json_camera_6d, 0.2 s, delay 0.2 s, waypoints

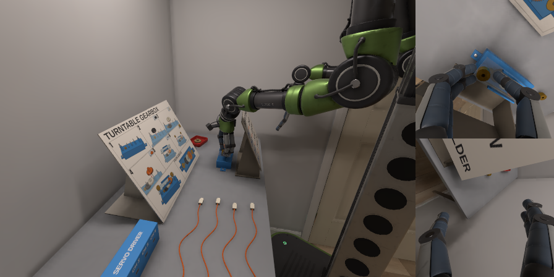R 308 -110 954, -64 52 56, -62 -78 1, 126, tips 0 -75 146, 12 74 147, -12 74 147. L 71 48 805, -1 92 39, -33 -37 87, 29, tips 0 24 145, 12 -23 146, -12 -22 146. Base. Camera 443, 1 -92 -39
{"right": {"position": [0.308, -0.110, 0.954], "rotation": [-0.447, 0.344, -0.826, -0.625, -0.781, 0.012], "gripper": 0.126, "thumb": [0.000, -0.075, 0.146], "index": [0.012, 0.074, 0.147], "middle": [-0.012, 0.074, 0.147]}, "left": {"position": [0.071, 0.048, 0.805], "rotation": [-0.944, 0.123, -0.307, -0.331, -0.373, 0.867], "gripper": 0.029, "thumb": [0.000, 0.024, 0.145], "index": [0.012, -0.023, 0.146], "middle": [-0.012, -0.022, 0.146]}, "base": [0.000, 0.000, 0.000]}

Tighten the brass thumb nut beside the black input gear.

{"right": {"position": [0.308, -0.110, 0.955], "rotation": [-0.455, 0.343, -0.822, -0.621, -0.784, 0.017], "gripper": 0.126, "thumb": [0.000, -0.075, 0.146], "index": [0.012, 0.074, 0.147], "middle": [-0.012, 0.074, 0.147]}, "left": {"position": [0.071, 0.049, 0.806], "rotation": [-0.945, 0.119, -0.306, -0.328, -0.373, 0.868], "gripper": 0.017, "thumb": [0.000, 0.019, 0.145], "index": [0.012, -0.017, 0.146], "middle": [-0.012, -0.017, 0.146]}, "base": [0.000, 0.000, 0.000]}
